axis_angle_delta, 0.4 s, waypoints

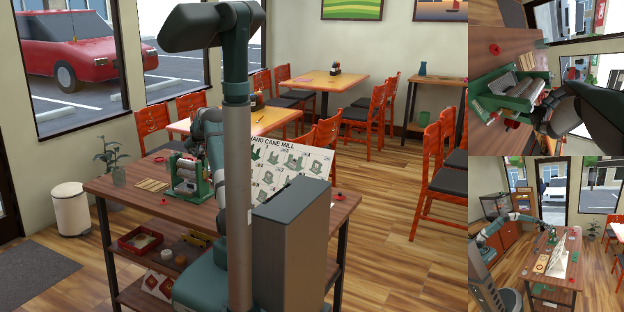R 631 -547 217, -2 -65 -76, 100 -2 -2, 21, tips 15 28 124, 25 63 126, 7 64 126. Base. Camera -485 790 878, 53 -76 -36, -82 -57 -2

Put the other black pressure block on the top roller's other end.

position: 0.9 -0.8 -0.4; rotation: -0.63 -0.72 0.29 0.3; gripper: 0.6; thumb: 0.3 2.2 -0.7; index: -0.3 -1.1 -0.3; middle: -0.1 -0.9 -0.4
base: 0.0 0.0 0.0
